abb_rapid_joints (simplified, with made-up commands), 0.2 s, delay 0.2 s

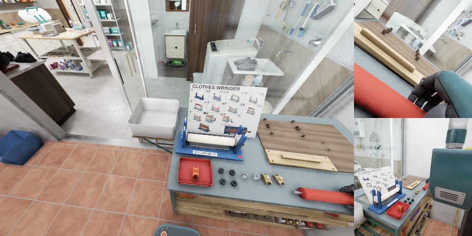R joints 146 124 -142 61 128 -47 -81, 346 -678 31, 40 1 -92, 92 2 40, 42, tips 15 19 125, 21 75 125, 4 75 125, -12 74 122, -27 74 109. Torso joints 793. Base. Camera 130 5 636, 69 10 -72, 14 -99 0
MoveAbsJ [146.2,123.7,-142.0,60.6,128.0,-46.6,-81.2], v10, fine, tool0;
g_MoveTo 41.5;
Set_thumb [15.2,18.7,124.6];
Set_index [21.3,75.1,125.1];
Set_middle [4.3,75.3,125.1];
Set_ring [-12.1,74.0,121.8];
Set_little [-27.5,73.9,109.1];
Set_torso [792.7];
Set_base [0.0,0.0,0.0];

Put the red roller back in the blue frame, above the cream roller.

MoveAbsJ [146.2,123.7,-142.0,60.5,128.0,-46.6,-81.2], v10, fine, tool0;
g_MoveTo 22.0;
Set_thumb [19.2,61.3,108.3];
Set_index [20.2,52.5,119.2];
Set_middle [4.3,62.1,121.2];
Set_ring [-12.2,67.2,120.1];
Set_little [-27.5,71.9,109.1];
Set_base [0.0,-0.2,0.0];
